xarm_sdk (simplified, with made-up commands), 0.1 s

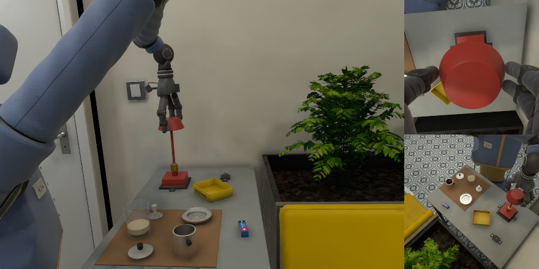R 596 199 1070, 1 0 -100, 59 81 1, 96, tips 0 -60 177, 15 58 178, -15 59 178. Base. Camera 297 -928 1279, 35 91 -22, 93 -37 -6
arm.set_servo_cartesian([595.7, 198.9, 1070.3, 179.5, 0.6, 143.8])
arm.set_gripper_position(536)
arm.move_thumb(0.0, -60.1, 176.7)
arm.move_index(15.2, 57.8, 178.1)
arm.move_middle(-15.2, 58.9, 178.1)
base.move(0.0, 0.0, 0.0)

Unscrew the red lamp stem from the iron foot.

arm.set_servo_cartesian([597.5, 198.2, 1068.9, 179.5, 0.5, 143.5])
arm.set_gripper_position(440)
arm.move_thumb(0.0, -54.9, 176.7)
arm.move_index(15.2, 56.8, 178.1)
arm.move_middle(-15.2, 59.9, 178.1)
base.move(0.0, 0.2, 0.0)
